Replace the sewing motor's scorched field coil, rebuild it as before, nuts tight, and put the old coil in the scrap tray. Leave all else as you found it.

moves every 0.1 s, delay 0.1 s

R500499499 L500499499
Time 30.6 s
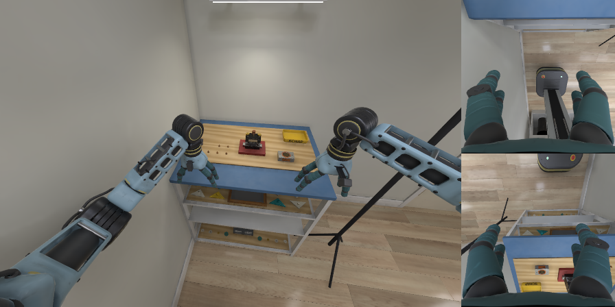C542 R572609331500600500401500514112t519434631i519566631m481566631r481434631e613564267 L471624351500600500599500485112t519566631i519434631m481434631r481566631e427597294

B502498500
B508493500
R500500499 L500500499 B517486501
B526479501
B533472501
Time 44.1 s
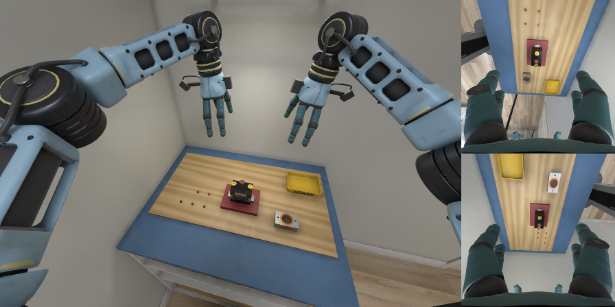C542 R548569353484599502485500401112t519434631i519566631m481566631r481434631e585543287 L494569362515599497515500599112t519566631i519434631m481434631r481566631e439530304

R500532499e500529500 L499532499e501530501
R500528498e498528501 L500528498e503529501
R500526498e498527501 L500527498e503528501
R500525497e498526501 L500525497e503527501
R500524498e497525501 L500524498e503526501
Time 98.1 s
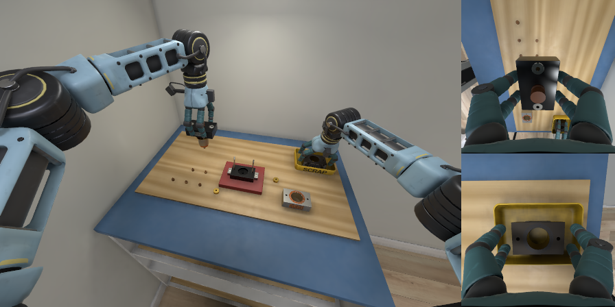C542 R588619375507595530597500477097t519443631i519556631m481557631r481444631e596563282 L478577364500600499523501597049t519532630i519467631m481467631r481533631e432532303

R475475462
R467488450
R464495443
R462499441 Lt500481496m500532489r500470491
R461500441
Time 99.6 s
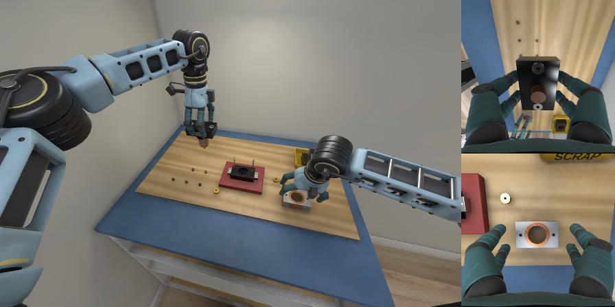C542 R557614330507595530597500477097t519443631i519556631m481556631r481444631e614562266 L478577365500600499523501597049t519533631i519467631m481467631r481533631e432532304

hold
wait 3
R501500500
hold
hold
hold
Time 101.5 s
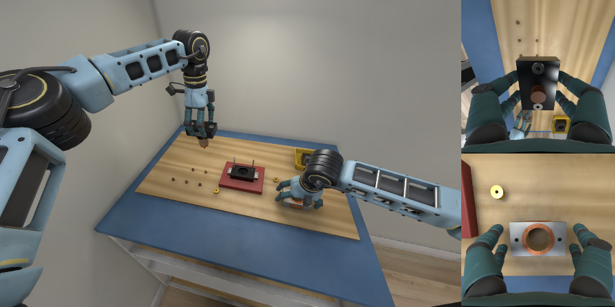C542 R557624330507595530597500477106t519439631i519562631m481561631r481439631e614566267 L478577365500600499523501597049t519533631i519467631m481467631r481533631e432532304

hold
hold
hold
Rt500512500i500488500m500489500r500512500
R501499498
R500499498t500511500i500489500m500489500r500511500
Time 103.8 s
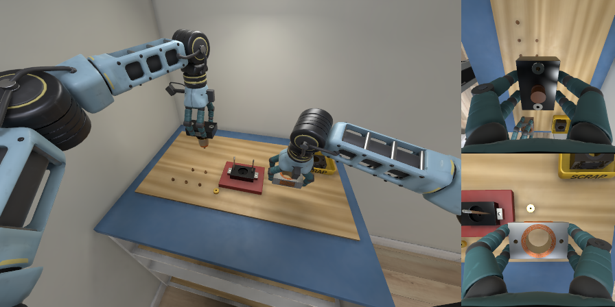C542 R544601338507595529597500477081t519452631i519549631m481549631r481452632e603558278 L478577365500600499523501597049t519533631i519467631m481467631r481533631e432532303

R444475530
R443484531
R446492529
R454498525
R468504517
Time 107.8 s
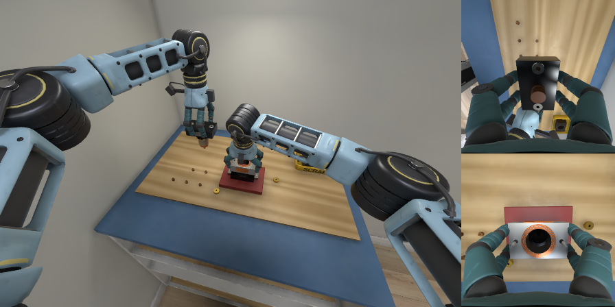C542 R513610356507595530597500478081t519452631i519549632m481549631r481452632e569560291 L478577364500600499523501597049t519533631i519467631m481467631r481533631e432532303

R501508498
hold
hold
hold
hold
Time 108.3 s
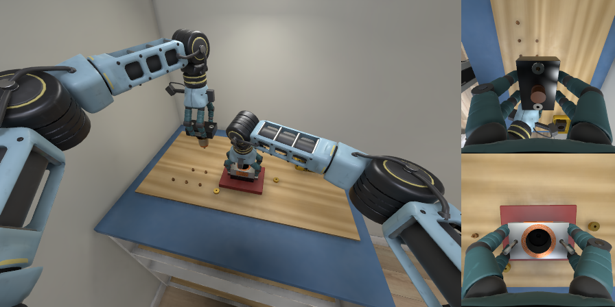C542 R513614356507595530597500478081t519452631i519550631m481550631r481452631e569561291 L478577364500600499523501597049t519533631i519467631m481467631r481533631e432532303

R501499498t500515500i500476499m500476499r500523499
R501498498t500501500i500501500m500501500r500501500
Rt500498500i500502500m500502500r500498500
Rt500496500i500504500m500504500r500496500
Rt500490500i500508500m500508500r500491500
R501497498t500490500i500509500m500508500r500491500
R501490498t500494500i500504500m500504500r500494500
R500480498t500499500
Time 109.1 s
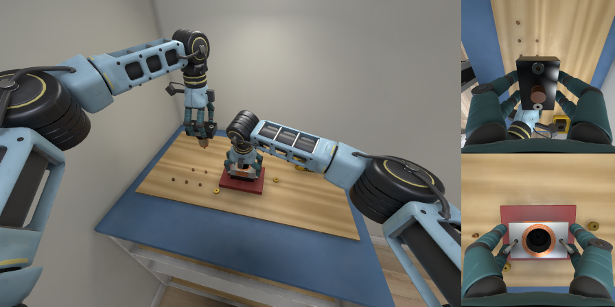C542 R513614356507595530597500477099t519443631i519558631m481558631r481444632e569561291 L478577365500600499523500597049t519533631i519467631m481467631r481533631e432532304

R500466498
R502456498 L502497497
R512454496 L508497496
R525459492 L517497494
R541473489 L530498491
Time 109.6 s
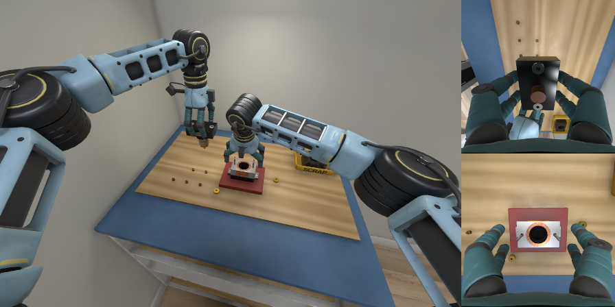C542 R514601356507595530597500478101t519441631i519558631m481558631r481442631e570555291 L479577364500600499523501597049t519533631i519467631m481467631r481533631e433532303

R552486488500502500500 L541498489
R551497490498506501500 L549498487
R544501493496512503500 L551498486
R535502496493517504500 L551498486
R531502499492520505500 L549499486
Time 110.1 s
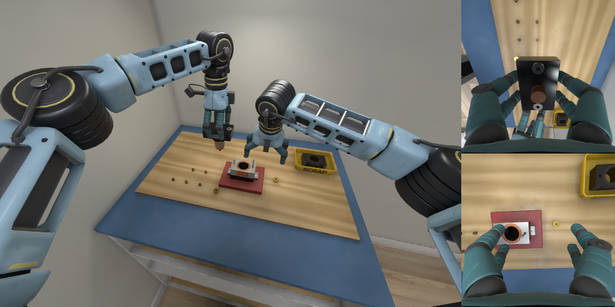C542 R531595353507596529596501472100t519442631i519558631m481558631r481442631e585553288 L494577361500600499523501597049t519533631i519467631m481467631r481533631e443532305

R529502500492521505500 L546504487
R529503501493522505500 L539512488
R529503501493522505500 L526523491
R529503501493522505500 L513530495
R529502501493521505500 L503532497
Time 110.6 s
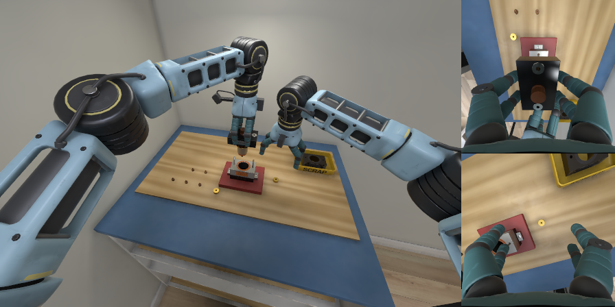C542 R544596353506598516583504445100t519442631i519558631m481558631r481442631e589554286 L512581357500600499523501597049t519533631i519467631m481467631r481533631e456534304

R529502501492521505500 L499529498
R529502501492521505500 L499523498
R528503501493521505500 L499518498
R526502500494519504500 L499511498
R521502500495516503500
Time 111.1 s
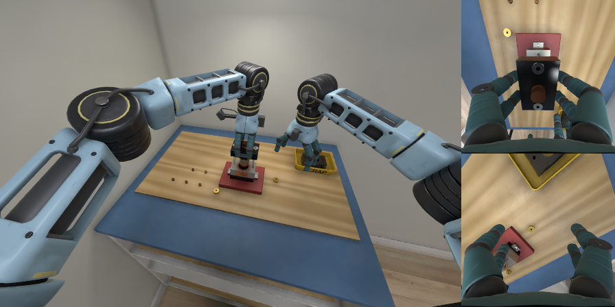C542 R556597354502600504563502422100t519442631i519558631m481558631r481442631e591555285 L514593356500600499523501597049t519533631i519467631m481467631r481533631e455539306

R513500499497510502500
R506500499
hold
hold
R499499498
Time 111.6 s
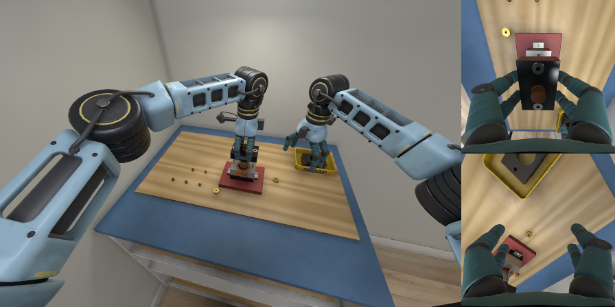C542 R562598354499600499551500414100t519442631i519558631m481558631r481442631e592556284 L513595356500600499523501597049t519533631i519467631m481467631r481533631e455540306

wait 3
R498499498 L498498498
L497498499
hold
hold
L499497498
hold
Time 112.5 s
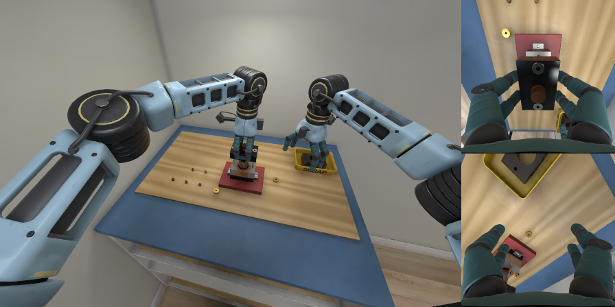C542 R561598354499600499551500414100t519442631i519558631m481558631r481442631e592556284 L513595356500600499523501597049t519533631i519467631m481467631r481533631e454540306

hold
L499500498
L499503498
L499505498
L499505498
L499505498
L499505497
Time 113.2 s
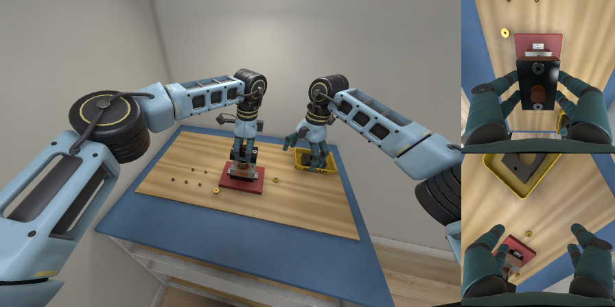C542 R561598354499600499551500414100t519442631i519558631m481558631r481442631e592556284 L513596356500600500523500597049t519533631i519467631m481467631r481533631e454541306

L499505497
L499505498
hold
hold
hold
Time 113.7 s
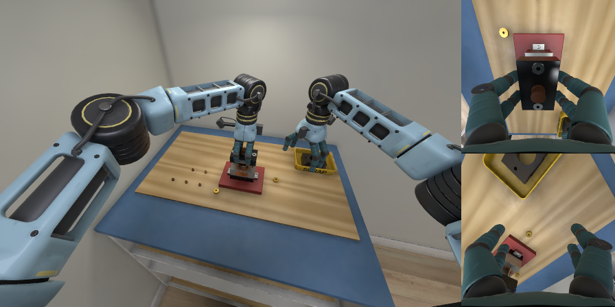C542 R561598354499600499551500414100t519442631i519558631m481558631r481442631e592556284 L513599356500600499523501597049t519533631i519467631m481467631r481533631e454542307

hold
L499499498
L499501498
L498503498
L498505498
L499506498
L499506498
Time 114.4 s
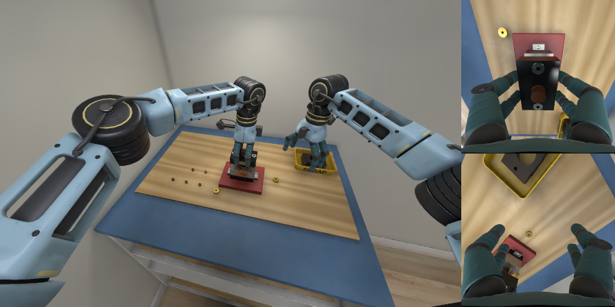C542 R561598354499600499551500414100t519442631i519558631m481558631r481442631e592556284 L513601356500600499523501597049t519533631i519467631m481467631r481533631e454542307

L499504498
hold
R499498498
hold
hold
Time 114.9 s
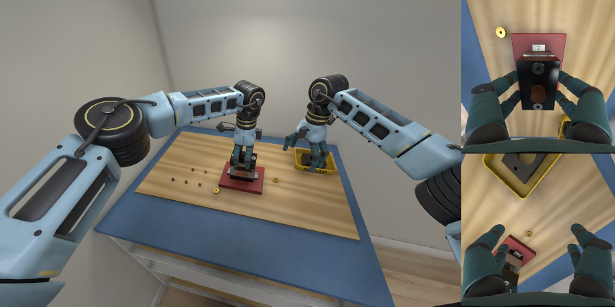C542 R561598354499600499551500414100t519442631i519558631m481558631r481442631e592556284 L513603356500600499523500597049t519533631i519467631m481467631r481533631e454543307

hold
L499500499
L499502499
L499504499
L499504499
R499500499 L499506499
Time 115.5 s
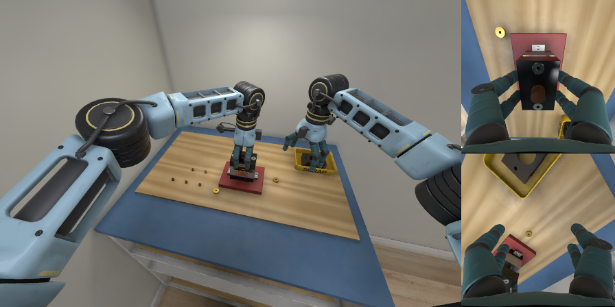C542 R561598354499600499551500414100t519442631i519558631m481558631r481442631e592556285 L513604357500600500523500597049t519533631i519467631m481467631r481533631e454544307

L499506499
L499507498
L499508498
L499506498
hold
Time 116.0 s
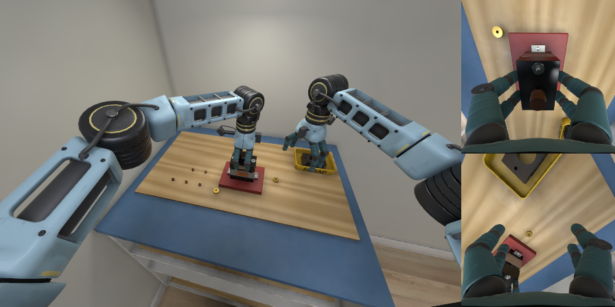C542 R561598354499600499551500414100t519442631i519558631m481558631r481442631e592556285 L513607357500600499523501597049t519533631i519467631m481467631r481533631e454545308

hold
hold
Rt500512500i500489500m500488500r500511500 Lt500490499i500517496m500517496r500484497
R499498499 Lt500499500i500499500m500499500r500499500
Rt500512500i500489500m500488500r500511500 Lt500502500i500498500m500498500r500502500
Rt500512500i500490500m500489500r500510500 Lt500504500i500496500m500496500r500504500
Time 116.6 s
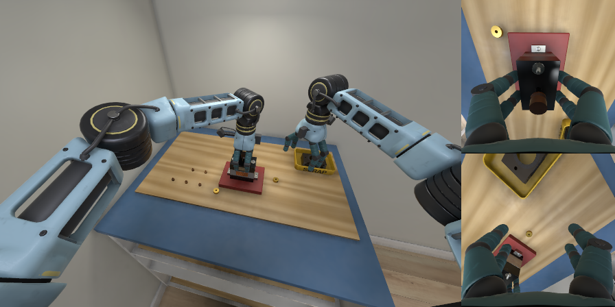C542 R561598354499600499551500414086t519450631i519552632m481551631r481448632e592556285 L513608357500600500523500597051t519533631i519466631m481466631r481534631e454546308

Rt500512500i500489500m500488500r500511500 Lt500506500i500495500m500495500r500506500
Rt500512500i500489500m500488500r500511500 L499497498t500506500i500495500m500494500r500506500
R498500498t500505500i500489500m500489500r500511500 L499490499t500504500m500496500r500504500
R497501498t500505500i500495500m500495500r500509500 L499481499t500501500i500499500m500498500r500501500
R495504499i500495500m500495500r500505500 L496471499e502485497
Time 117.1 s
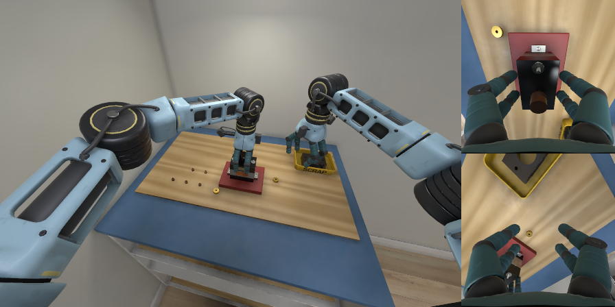C542 R561598354499600499551500414056t519466631i519537632m481536631r481462632e592556285 L513607357500600500523500597064t519540631i519460631m481460631r481540631e454545308

R493506499t500501500i500498500m500498500r500501500 L490466498
R490508500t500508499i500487498m500487498r500511498 L473470499
R488510499t500501500i500498500m500498500r500502500 L457480499
R485512500t500508499i500488498m500489498r500512498 L448491496499499500500
R483514500t500497500i500503500m500505500r500497500 L448499491499496500500
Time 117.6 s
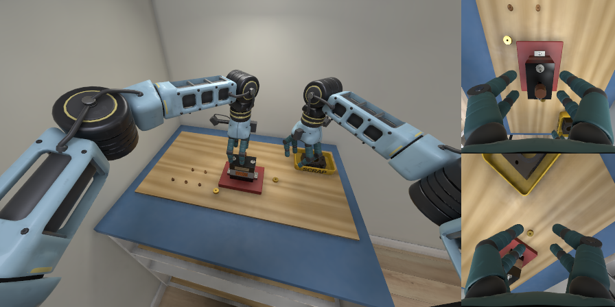C542 R558600355499600499551500414040t519472631i519528631m481526631r481472631e590557286 L506596357500600500523500597064t519540631i519460631m481460631r481540631e447538307

R483516500 L457505485499490500500
R484517500 L467510479500484500500
R485518500 L477513473500479500500
R487518500 L482516470500477500500
R490519500 L486519470499477500500
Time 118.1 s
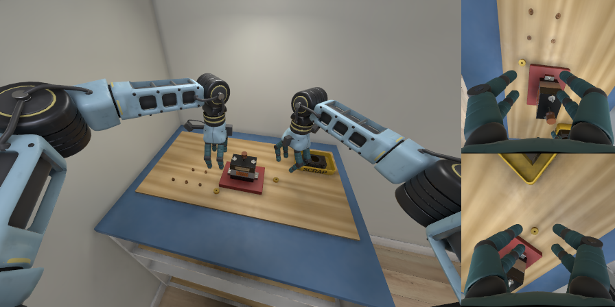C542 R552607355499600499551500414045t519469631i519530631m481531631r481470631e587560287 L490598351501600500508500600064t519540631i519460631m481460631r481540631e428536304

R492518500 L488521473499477500500
R495517499 L491524477499477499500
R497516499 L493527481500477499500
R498514499 L495530486500477499500
R499511499 L498532489500477500500
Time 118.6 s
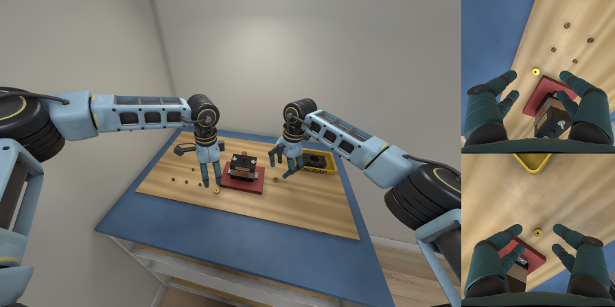C542 R549615355499600499551500414046t519469631i519531631m481531631r481469631e585563288 L485607341502600500475500597064t519540631i519460631m481460631r481540631e419538302

R500509498 L499529493500480500500
R500506498 L501525495500484500500e506506504
L501515497500490500500
hold
hold
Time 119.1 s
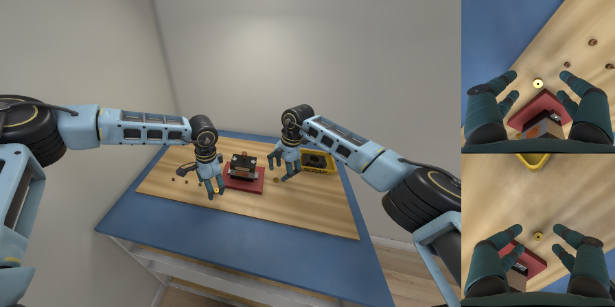C542 R548619355499600499551500414046t519469631i519531631m481531631r481469631e585565288 L485619338501600501450500587064t519540631i519460631m481460631r481540631e419540303

L500500499
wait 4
R501500499 L501499499
hold
hold
hold
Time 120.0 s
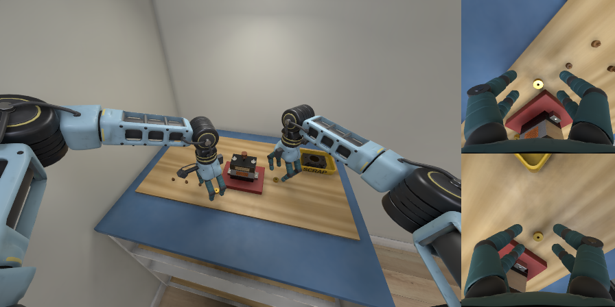C542 R549619356499600499551500414046t519469631i519531631m481531631r481469631e585565288 L485619338501600501449500586064t519540631i519460631m481460631r481540631e420540303

R501504499t500504500i500495500m500496500r500505500 L500505499t500494500i500506500m500506500r500494500
R501509500 L499510499t500488500i500512500m500512500r500488500
R502513500t500505500m500496500 L499513499500499499500t500488500i500512500m500512500r500488500
R501513500t500504500i500496500m500496500r500504500 L499513499t500489500i500512500m500512500r500488500
R501512499t500502500i500497500r500503500 L499511499t500495499i500508499m500508499r500492499
R500511499t500510497i500484495m500484496r500516495 L500511499t500496500i500504500m500504500r500496500
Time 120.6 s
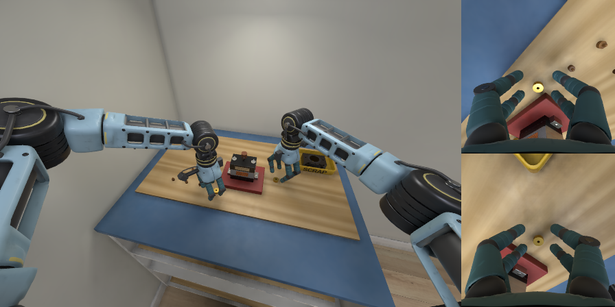C542 R549622356499600499551500414036t519474631i519526631m481527631r481474631e584566288 L485623338502600500448501586041t519528631i519471631m481471631r481529631e420542303

R501510498t500503499i500494499m500495499r500506499 L500510499t500494499i500508498m500508498r500491498
R501509498t500512497i500482494m500483495r500518494 L500510498t500487497i500520494m500519495r500480494
R501506499t500496502i500507502m500506502r500493502 L500506499t500496500i500507499m500506499r500493499
R500503499 L500503499t500504501i500495501m500496501r500505501
Rm500509503r500488503 Li500489503m500492502r500509502
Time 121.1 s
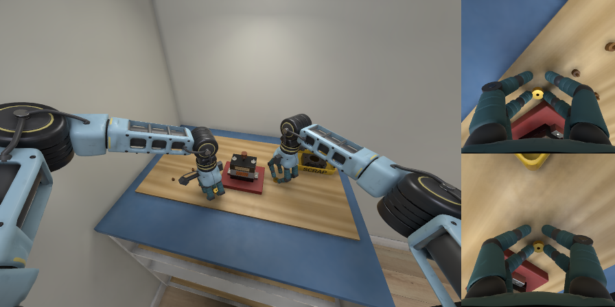C542 R549626356499600499551500414013t519483629i519512628m481516629r481485628e584568287 L485627338502600500448501585013t519516629i519487628m481483629r481516629e420544304

Rr500493502 Lm500492502r500509502
Rm500502501r500498501 Lm500497501r500504501
hold
R500499499500499500500t500505500i500496501m500494500r500505500 Lt500497501i500504501m500505500r500495500
R500499499500497500500r500506500 L500500499500498500500i500504500
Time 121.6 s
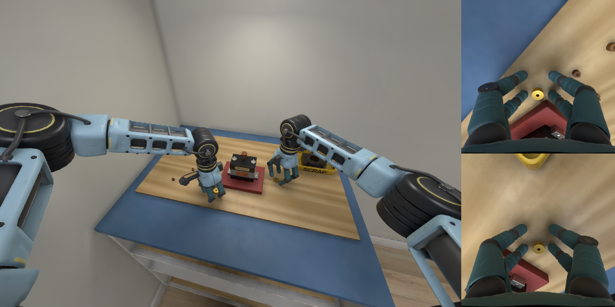C542 R549627356499600499551500414031t519476631i519523631m481525632r481475631e584568287 L485627338502600501448501585030t519523631i519476631m481475631r481525631e420544304

Rt500505500m500494500 L500500498500497500500t500496500i500505500m500505500r500495500
Rt500505500i500494500m500494500r500506500 Lt500494500i500505500m500505500r500495500
R500500499500499500500t500501500i500497499m500497499r500503499 Li500505500m500505500r500495500
Rt500506498i500490497m500491497r500509497 Lt500496500i500501500m500502500r500498500
Rt500509496i500485494m500484494r500515494 Lt500495498i500506498m500506498r500494498
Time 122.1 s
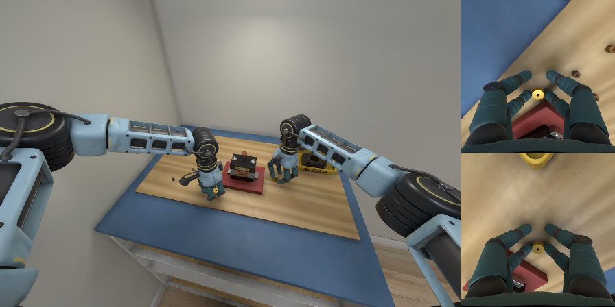C542 R549627356499600499554500416018t519483631i519517631m481517631r481482631e584568288 L485627338502600501446500584020t519519632i519483631m481482631r481518631e421544304

Rt500512495i500481492m500480491r500520492 Lt500491496i500512495m500512495r500487495
R500499498i500486494m500481492 Lt500487495i500518492m500519492r500481492
Ri500493497 Lt500490496i500515493m500519492r500481492
R500496498t500493504i500512505m500500501r500501501 L500496499i500509496
R500490499 L500490499t500499500i500501500m500514495r500486495
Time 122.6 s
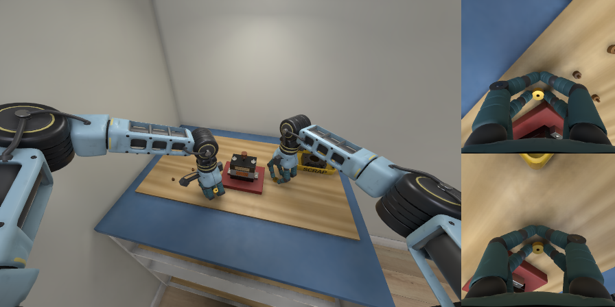C542 R549627356499600499554500416000t519491627i519504626m481516631r481484631e584568288 L485627338502600501446501584000t519509628i519496626m481484630r481516630e420544304

R500481499r500502500 L500480499t500506503i500492504m500504499r500496499
R500471499500500501500m500498500r500503500 L500470499t500507504i500489505m500501501r500499501
R498460498500501501500m500497499r500504499 L502459501501501500500
R493450498 L505449505501502500500
R486444499499502501500m500496499r500504499 L511444511501502499500t500501500i500497501m500503500r500497499
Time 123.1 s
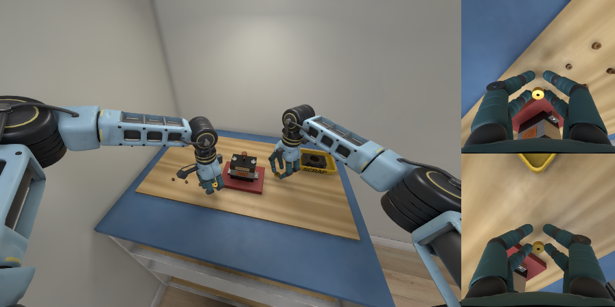C542 R549617356498600499553500415014t519485631i519515631m481518632r481483632e584565288 L485617338502600501446500584012t519515631i519487630m481483632r481518632e419541303

R477443500499502501500r500505499 L517444518500502499500r500496499
R469451500m500495498 L522453524m500504500
R462464501 L526466529m500504499r500496499
R458479501m500494498r500505498 L529480531m500505499
R457490501 L530490531m500505498r500495498
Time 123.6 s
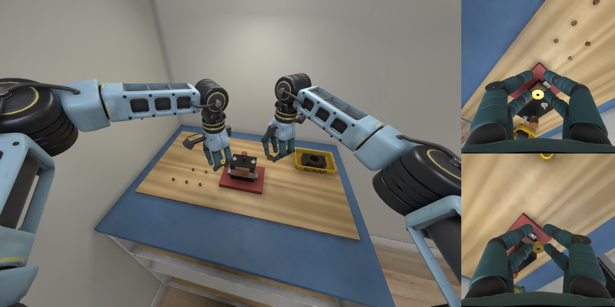C542 R538597357497600498551500414015t519485631i519515631m481517632r481483632e577555291 L493598347503600501448501585014t519516631i519485631m481483632r481517632e426535303

R464499500m500494498r500506498 L525500525
R476506499r500506498 L517506517m500506497
R487508499 L509509508r500494498
R495506498m500493498
Rr500507497 L501503500m500506498
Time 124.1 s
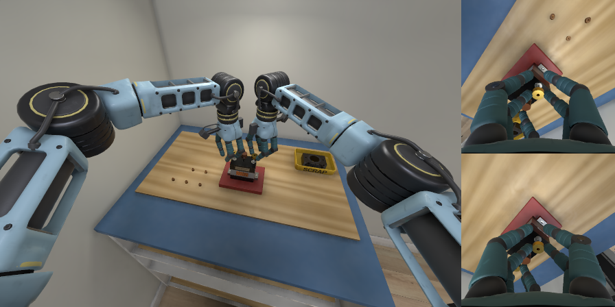C542 R526598357497600498551500414015t519485631i519515631m481517632r481483632e565553292 L501598356503600501448501585014t519516631i519485631m481483631r481517632e440537306

Rm500493497 Lr500493498
Rm500492497 Lm500507498
Rr500507497
Rr500508497
Lr500492498
